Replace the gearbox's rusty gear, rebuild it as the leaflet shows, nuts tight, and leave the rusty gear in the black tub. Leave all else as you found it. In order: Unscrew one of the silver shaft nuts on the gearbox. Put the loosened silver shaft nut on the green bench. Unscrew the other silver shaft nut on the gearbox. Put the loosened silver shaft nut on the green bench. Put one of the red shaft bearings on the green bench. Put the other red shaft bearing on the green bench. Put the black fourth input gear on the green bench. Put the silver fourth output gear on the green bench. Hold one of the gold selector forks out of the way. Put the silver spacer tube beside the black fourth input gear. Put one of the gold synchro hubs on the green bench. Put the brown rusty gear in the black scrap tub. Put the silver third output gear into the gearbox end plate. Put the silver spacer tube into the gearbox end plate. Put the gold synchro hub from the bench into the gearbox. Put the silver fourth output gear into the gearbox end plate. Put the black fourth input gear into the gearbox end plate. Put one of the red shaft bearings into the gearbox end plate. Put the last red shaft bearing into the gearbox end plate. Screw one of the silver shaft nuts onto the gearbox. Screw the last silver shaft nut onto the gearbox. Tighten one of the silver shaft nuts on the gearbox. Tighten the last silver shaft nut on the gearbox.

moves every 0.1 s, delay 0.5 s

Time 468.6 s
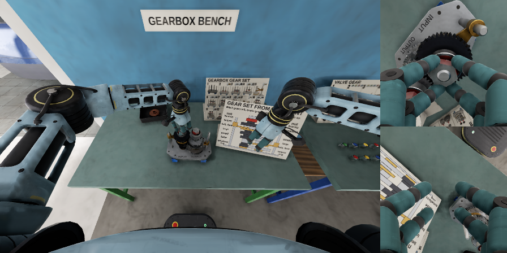C552 R563604314500600500418500443026t519479631i519521630m481522631r481479631e620541263 L488625343500600499440500580009t519515630i519489631m481496629r481509630e425552302 E500552

L499499501500576500500
L499499501500576500500
L499499501501576500500
L499499501501575500500
L500499501501575500500
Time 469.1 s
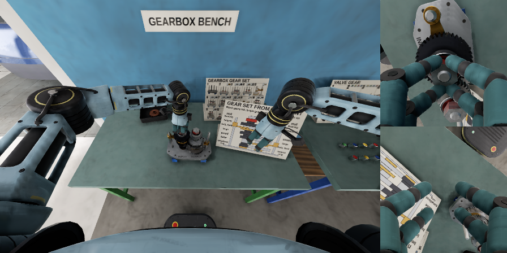C552 R563604314500600500418500443026t519479631i519521630m481522631r481479631e620541263 L488625343500600500534500594003t520509628i519491630m481498628r481507630e425553303 E500552

L500500501500575500500
L500500501500575500500e503498501
L501500501500576500500
L501500500500569499500
L501500500500559499500
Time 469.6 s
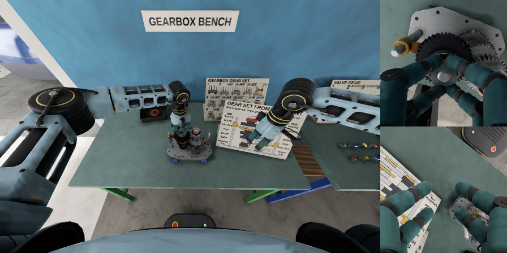C552 R564604314500600500418500443026t519479631i519521630m481522631r481479631e620541264 L488625343500600500597501523003t520509628i519491630m481498628r481507630e425554303 E500552

L501500500500548499500
L501501500500541500500
L501501499500538500500
L502501499500537500500
L502501499500531500500
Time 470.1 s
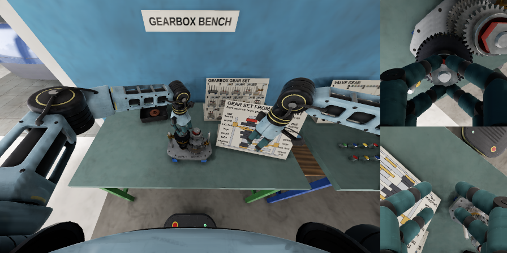C552 R564604314500600500418500443026t519479631i519521630m481522631r481479631e621541264 L488625343500600500574500433002t520509628i519491630m481498628r481507630e426553303 E500552

hold
L501501499500511500500
hold
hold
hold
